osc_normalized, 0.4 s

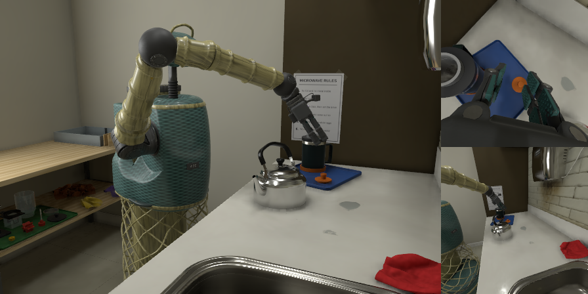R 631 278 163, 41 39 -82, 69 -73 -1, 44. Camera 1461 -789 407, -79 58 -21, 60 80 0

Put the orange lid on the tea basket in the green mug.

[0.147, -0.145, -0.325, -0.009, 0.014, -0.092, 0.22]
